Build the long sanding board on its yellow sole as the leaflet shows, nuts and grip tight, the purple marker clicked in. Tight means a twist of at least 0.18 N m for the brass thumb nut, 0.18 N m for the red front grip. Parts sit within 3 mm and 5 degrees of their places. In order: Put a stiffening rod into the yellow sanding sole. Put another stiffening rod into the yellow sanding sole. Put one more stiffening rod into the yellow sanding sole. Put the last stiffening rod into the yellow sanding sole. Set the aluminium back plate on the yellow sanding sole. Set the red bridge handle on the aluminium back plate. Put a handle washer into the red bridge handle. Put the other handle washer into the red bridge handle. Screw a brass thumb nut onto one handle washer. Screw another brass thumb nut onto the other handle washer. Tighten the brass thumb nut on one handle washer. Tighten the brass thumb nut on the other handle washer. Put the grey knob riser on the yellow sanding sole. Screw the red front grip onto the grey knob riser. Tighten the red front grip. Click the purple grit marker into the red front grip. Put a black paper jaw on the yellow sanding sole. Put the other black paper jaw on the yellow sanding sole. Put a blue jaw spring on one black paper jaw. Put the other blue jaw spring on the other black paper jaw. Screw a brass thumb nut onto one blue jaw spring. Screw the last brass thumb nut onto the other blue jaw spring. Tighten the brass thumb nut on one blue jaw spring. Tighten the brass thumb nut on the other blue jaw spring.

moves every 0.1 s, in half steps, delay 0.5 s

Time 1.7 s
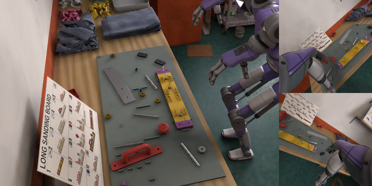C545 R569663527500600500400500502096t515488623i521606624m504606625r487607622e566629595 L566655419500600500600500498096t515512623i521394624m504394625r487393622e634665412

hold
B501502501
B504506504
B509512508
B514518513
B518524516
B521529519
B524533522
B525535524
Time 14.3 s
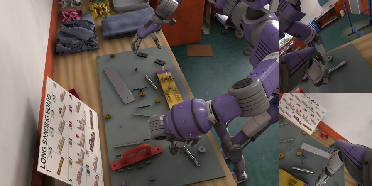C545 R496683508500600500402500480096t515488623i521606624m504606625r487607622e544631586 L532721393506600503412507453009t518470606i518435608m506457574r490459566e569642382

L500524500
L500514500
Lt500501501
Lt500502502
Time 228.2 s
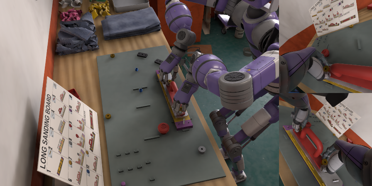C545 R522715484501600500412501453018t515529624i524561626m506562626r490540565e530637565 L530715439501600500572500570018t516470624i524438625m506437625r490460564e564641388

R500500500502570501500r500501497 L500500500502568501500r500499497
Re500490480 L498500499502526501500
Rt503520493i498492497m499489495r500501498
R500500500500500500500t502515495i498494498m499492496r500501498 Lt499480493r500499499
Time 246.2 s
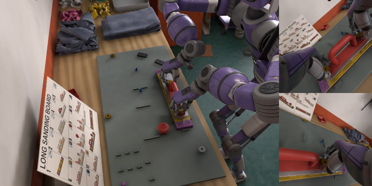C545 R522715484500600499408501540017t515530624i523562624m506562625r490540561e524642544 L530715439500600499599499487016t516469624i524437625m505438625r490460560e582639373

R499500502500500500500t501512497i499495499m500493498 Lt500483495i498509497m500509496r500499499
Rt500505499i500498500m500497499r500500501 Lt500493498i499504499m500504499
R500500500500498500500t500500499i500500499m500501500r500499502 L500500500499498497500t501500500i500499500m500499500r500500501
R498500499500492500500t500499500i500501500 L502500501499492497500t500501500i500499500r500501501e502514495
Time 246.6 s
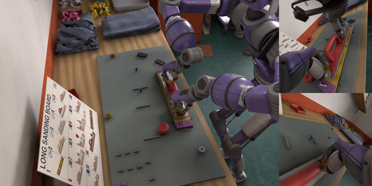C545 R522715484500600500431500572017t515530624i524562625m506562625r490541559e524639532 L530715439499600500586501449016t516469624i524437625m505438625r490459558e590635370

R500500500500484500500t500499500i500502500m500502500 L502500501500484500500t500501500i500498500m500498500
R500500500500454500500t500499500i500503500m500502500 L502502501500452500500t500502500i500498500m500498500
R500500500500416500500t500497500i500505500m500505500r500500501e504476550 L500502500500416500500t500504500i500495500m500495500e466544511
R499500502500396500500t500495500i500505500m500508499r500500504 L499498502500394500500t500505500i500493499m500493499r500501504
R500500500500390500500i500505501m500506500r500499506e516468586 L497498501499388502500t499504500m501494499r500501506e408520552
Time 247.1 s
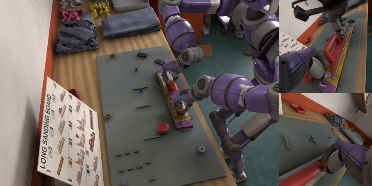C545 R522715484500600500430500572019t515528624i524562625m506562626r490542557e524639532 L530715439500600500586500450018t516470624i524437626m505437626r490458557e590635370

R502500501498388499500t500498500i500503500 L497498501497388501500i500498500m501497500
R502500501498388499500r500500504e531478606 L499498502497388501500m501500500r500500505e399506581
R502500501500388500500e535496606 L499500502498388499500
R500498500500392500500 L499500502498392499500t500501500e428500575
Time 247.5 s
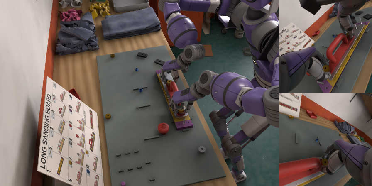C545 R521715484500600500410500544024t515526624i524566625m506565626r490541558e525636538 L531715439501600500598499481024t516473624i524433626m505433626r490459558e587641370

R498498499498426499500 L499500502498426499500
R498496499496466500500 L499498502497466501500e478490529
L500498500
hold
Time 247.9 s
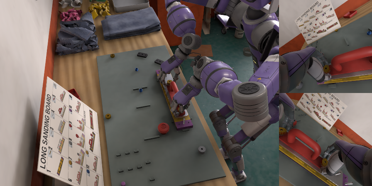C545 R522715484500600500406500466033t515522624i524570625m506571625r490540564e529631557 L530715439500600501581499558033t515476624i524428625m506428625r490460564e568645383

hold
hold
Rt500505500i500497501m500495500e500510504 Lt500496500i500505500m500504500
Ri500496500e500514509 L499500497t500495500m500505500
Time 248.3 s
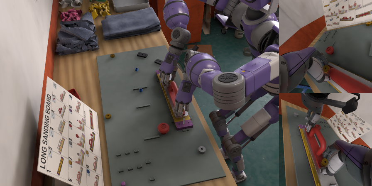C545 R522715484500600500437500422033t515522624i524571625m506571626r490541566e534629568 L530715439500600500540500592033t515477624i524429625m507429625r490460566e558645393

R500502500503502499500t500505500i500496500m500494500e498516508 Li500506500m500505500
Rt500505500i500494500m500494500e498514504 Lt500496500i500506500m500505500
R500500500500502500500t500504500m500494500 L500500500500502500500t500496500i500506500m500505500
R500498500500504500500t500499500i500495500m500494500 L500500500500504500500t500496500i500506500m500505500
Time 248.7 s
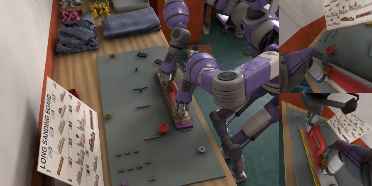C545 R522715484500600499437499423033t515522624i524571625m506571626r490541566e534629569 L530715439500600500540500592033t515477624i524429625m507429625r490460566e558645394

R500500500500508500500i500494500m500499500 L500500500500510500500t500499500i500502500m500501500
R500500500500520500500t500506498i499497499m500496498 L500500500500522500500t500492498i499505498m500503498r500500499
R502502501500556500500t501515496i498494497m500493496r500500498 L500502500500556500500t501484495i498508497m499507497r500500497
R502502501500590500500t502522493i498491496m499489495r500500497e470524440 L502500501500590500500t502478492i498511496m499509496e549478450
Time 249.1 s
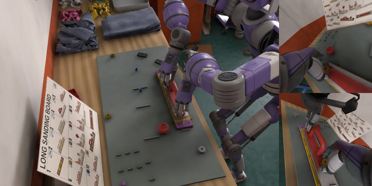C545 R522715484500600500436501423023t515528624i524566625m506565626r490541566e534632570 L530715439500600500540500592022t515473624i524435626m506434625r490460566e558645394

R500500500500608500500t502519494 L503500499500606500500r500500497
R498500499500612500500t502520493i498488496m499489495r500500497e464522396 L501500498500610500500t501479493i498512496m500510496r500500497e589478424
R500500500502612501500t502520494r500500497e472514388 L501500498500612500500
R500498500502610501500i498490497e481514397 L501500498500612500500r500500497
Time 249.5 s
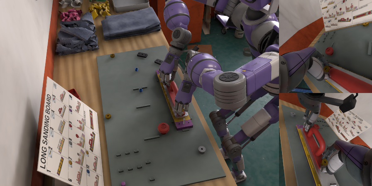C545 R522715484500600500431500428020t515527624i525562626m506563626r490541566e533633570 L530715439500600500547500588019t516472625i524438626m507437625r490460566e559644392

R500498500502608501500r500501497e489520409 L503500499503608499500
R500500500502600501500e495496423 L503500499503600499500t500480493r500499497
R500500500502570501500e501484441 L501498498502570501500
Rt503521493r500501497
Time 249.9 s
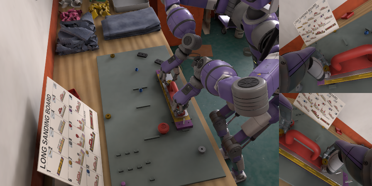C545 R522715484501600499400501491017t514530624i524562625m505561625r490541562e527639555 L530715439500600500593500537016t516470624i524438626m506438625r490460562e572640380

Lr500499498
R499498502501500498500
hold
Rt503516495i498493497m501493497r500501500 Li498513496r499499499
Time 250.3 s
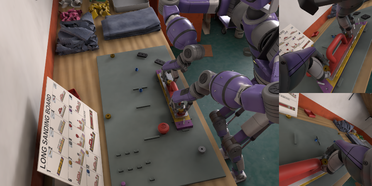C545 R522715484500600499422501563017t514530624i524561625m505561625r490541559e524641536 L530715439501600499592499461016t516469624i524438626m506438625r490460559e588636371

Rt502514496i499494498m500494498 Lt500483495i498511497m500508497
Rt501506499i499497499m500497499 Lt500493498i499505499m500504499r500499500
R500500500500498500500t499500500i501500500m499500500r500499500 Lt500501500i500499500m500499500r501501501e504512495
R500500500500494500500t500499500i500501500m500501500 L500500500500494500500t500501500
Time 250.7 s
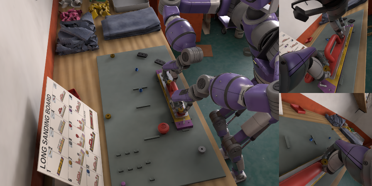C545 R522715484500600500431500572017t514529624i524561625m505561625r490542556e524639533 L530715439500600500586500450016t516469624i524438626m506438625r490458556e590634370

R500500500500484500500t500499500i500502500m500502500 L500500500500484500500t500501500i500498500m500498500r500501500e502522495
R500500500500452500500t500498500i500503500m500502500 L500502500501452498500t500502500i499498500m500498500e491540496
R500500500500416500500t500496500i500505500m500505500 L500500500501416498500t500504500i499495500m500496500r500500501
R500500500499394502500t500495499i500507500m500507499r500499505e509464572 L499500502500394500500t500506500i499492499m500494500r500501505
R500498500497390501500t501497500m501506500r500498506 L498498504499390502500t499504500
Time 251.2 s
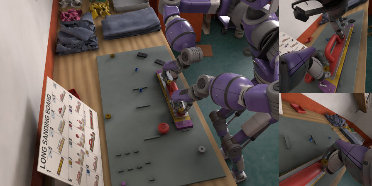C545 R522715484500600500430500572019t514528625i524562625m505562625r490543556e524639533 L530715439500600500587500450018t516471624i524437626m506437625r490457556e590635370

R502500501500390500500r501498507e522472596 L498500504497388501500i500497499r500501506e396514569
R502500501500388500500r500499505 L499500502497386501500r500501505e397504581
R502500501498386499500r500500504e537498607 L499500502497388501500i500501500r500500505
R502500501498392499500 L501500503498394499500r500500503e427494583
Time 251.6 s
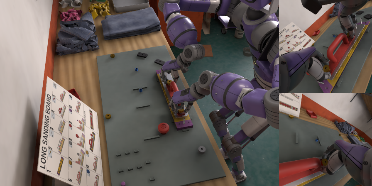C545 R522715484500600500410500544024t514525625i524565625m505565625r490542556e525637538 L531715438501600500598499482024t516473624i524433626m506434625r490458556e587642370

R497498501497424501500e526492554 L501500503498424499500e449484563
R498496499498468499500 L499498502498468499500i500501500
R499500497
R499498497
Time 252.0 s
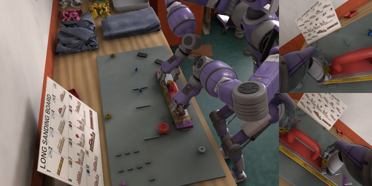C545 R522715484500600501406500466033t515522624i524570625m506570625r490540563e529630557 L530715439500600501581499559033t515477624i524428625m506429625r490460563e568645383

Rt500502500i499499500m500498500 Lt500499500i500501500m500502500
Rt500506500i499496500m500495500e500510504 L498500499t500495500i500504500m500505500
R501500498m500495500 L499500497m500505500
R499500497500502500500t500505500i500496500m500495500e498516504 Lt500496500i500504500m500505500
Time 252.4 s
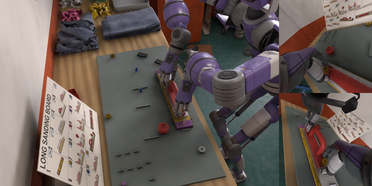C545 R522715484500600500437500423033t515522625i524570625m506570625r490540566e534629569 L530715439499600500540500592033t515477624i524429625m506429625r490460566e558644394

Rt500505500i500496500m500495500e499516506 L501500498500502500500t500496500i500504500m500505500
R500500500500502500500t500500499i500496500m500495500 L500500500t500496500i500504500m500505500
R500502500500504500500t500500499i500496500m500495499 L500500500500502500500t500501500i500504500m500506500
R500500500500508500500i500496500m500499499 L500500500500508500500i500505500m500501499
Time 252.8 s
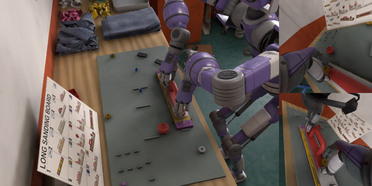C545 R522715484500600500437500422030t515524625i524569625m506569625r490540566e534629569 L530715439500600500540500592030t515476624i524430625m506431626r490460566e558644394

R500502500500516500500i500496500 L500500500500518500500t500497499i500501500m500502499
R500502500500548500500i500499500m500498499 L500500500500548500500t501486497i499503499m500505498r500500498e521484479
R500500500500584500500t501510498i499497499m500494498r500500499 L500500500500584500500t501482496i499506498m500508497r500500497
R500500500500606500500t502516496i499494498m499491497r500500497e462526419 L501500498500604500500t501483495i499507497m500509496e567478434
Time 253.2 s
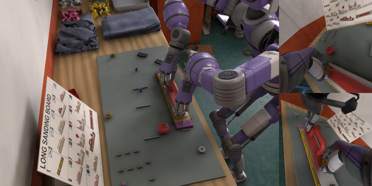C545 R522715484500600500436500423021t515528625i523564625m506563626r490540566e534632570 L530715439500600500541500591021t515472625i524436625m506437626r490460566e558643394

R500500500500612500500t503521494i498490497m499489496 L501500498500610500500t501482495i499508497m500510496r500500497
R500500500502610501500i499490496r500500497e471516390 L501500498500610500500t501481494i498509497m499511496r500500497e594486424
R500500500502610501500t503520494i498490497m500489496r500500497e479514392 L503500499502612501500t500480493m499511495e603502428
R500500500502606501500t502520494 L503500499502608501500r500500497
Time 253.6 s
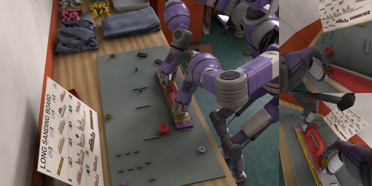C545 R522715484500600500424500435021t514526624i524562626m506563625r490540566e532634568 L530715439500600500555500583019t515472624i524437626m506438626r490460566e560642391

R500500500502600501500r500501497e495504419 L501500498503600499500i499510497
R500500500503576499500i499490496r500501497e500480436 L500500500503574499500
R501500498502538501500 L499498497502536501500r500499498
Rr500501498
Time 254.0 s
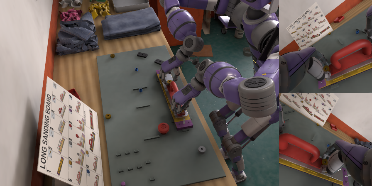C545 R522715484501600499400501507017t515529624i524561625m506561625r490540563e526640550 L530715439501600499598500521017t516470624i524438625m506439625r490460562e576638377

L500500500t498488497i498507498m500508497r500499498
Rt503517495i498492498m499490496r500501498 Lr500499499
Rt503514496i498494498m500491496r500501498 Lt498487496r500499499
Rt501507498i499497499m500496498r500500499 Lt499493498i500504499m500504498e504508495
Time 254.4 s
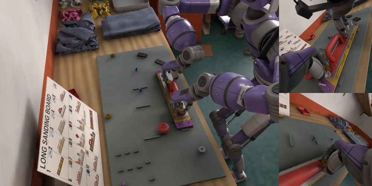C545 R522715484500600500427500569017t514529624i523561625m506561625r490541559e524640534 L530715439500600499588499453016t516469624i524437625m506438625r490460559e590636370

Rt499500500i500499500m501500500r500499501 L501500498500498500500t501500500i501500500m500501500r500501501
R498500499500494500500t499499500i501500500m500501500 L501500498500494500500t501501500i501499500m500499500r500501501e503518497
R500500500500488500500t500499500i500501500m500501500r500500501 L500500500500488500500t500501500i500498500m500499500e502518496
R500500500500464500500t500498500i500502500m500502500 L502500501501466498500t500502500i500498500m500498500
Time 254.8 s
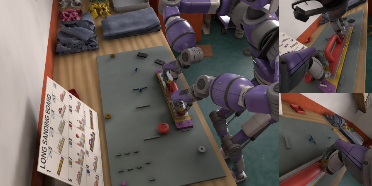C545 R522715484499600500431500572017t514529624i524560625m506561626r490542557e524640532 L530715439500600500586500449017t516470624i523437625m506438625r490458557e590635370

R498500499500426500500t500498500i500503500m500503500 L500500500500428500500t500503500i500497500m500498500
R500500500501400498500t500494500i500508500m500509500r500499504e509468563 L499502502500398500500t499505500i499494500m500492499r500501503e444544523
R500498500498390499500t501496500m500508499r500499505 L498498504499388502500i499494500r500501506e413532546
R500500500498386499500t501498500i499505500m500505499r500499505e521470600 L499498502499386502500i499497500m501495500
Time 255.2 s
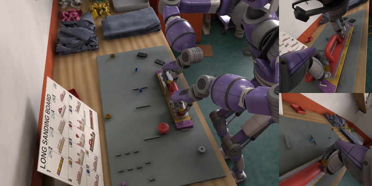C545 R521715484500600500430500571020t514527624i525562626m507562626r490542557e524639532 L530715438500600500587500451020t517471624i524436626m506437626r490459557e591637369

R502500501500386500500i499502500r500499505 L499498502497386501500m501499500r500500505e395510580
R502500501500390500500m500499500r500499504e532494607 L499500502498388499500i500501500r500500503e408514581
R502500501498390499500 L499502502498390499500r500500503e420502584
R499498502498414499500r500500502e530490564 L499500502498414499500e444482565
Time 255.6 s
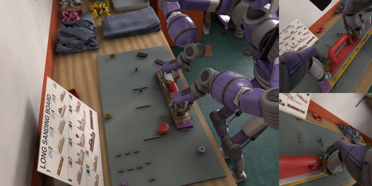C545 R521715484500600500405500533026t514524624i525565626m507566626r490542558e525635540 L530715438501600500600499495026t516474624i524432626m506433626r490459558e585643371

R497496501497456501500 L499498502498458499500
L500500500498488499500
hold
L500500500
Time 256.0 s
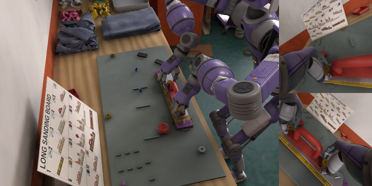C545 R522715484500600501412501452034t515522624i524570626m507571625r490540564e530631560 L530715439500600501571499570033t516477624i523429626m507429625r490460564e565647385

R500500500t500505500i500495500m500495500 Lt499495500i500506500m500505500
L502500501
Ri500495500m500495500e500514509 L502500501500502500500i500506500m500505500
R502500501500502500500t500504500i500494500m500495500 Lt500495500i500506500m500505500
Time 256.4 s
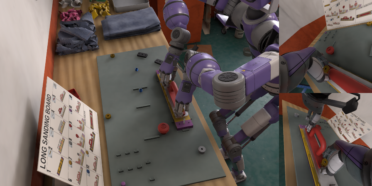C545 R522715484499600500437500422033t515522624i524570625m507571625r490540566e534630569 L530715439500600500539500592033t516477624i523429626m507429625r490460566e558645393

Rt500499500i500495500m500495500 L500500500t500496500i500506500m500505500
R500500500500502500500i500494500m500495500 L500500500500502500500t500496500i500501500m500505500
R500502500501506498500t500504499i500498499m500499499 L500500500500506500500t501496499i500504499m500502499
R500502500501514498500t501513497i499495498m499496498r500500498 L500500500500514500500t501487496i499507497m499504497r500500498
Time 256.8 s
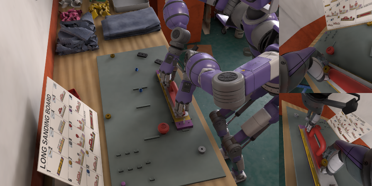C545 R522715484500600500437500422027t515526624i524567626m507567625r490540566e534630569 L530715439500600500539500592026t515474624i524433626m507432625r490460566e558645394

R502502501500538500500t502520494i498491496m499492496r500500497 L500500500500538500500t502481493i498511496m499507496r500500497
R500500500500574500500t502521494i498490496m499490496 L500500500500574500500t501485495i498509497m499506497e538476456
R498500499500600500500i498489496r500500497 L501500498500600500500i499509497m500506498r500500497
R498500499500610500500m500490496r500500497e463526404 L501500498500610500500t501484495i499510497m500507498r500500497e582476425
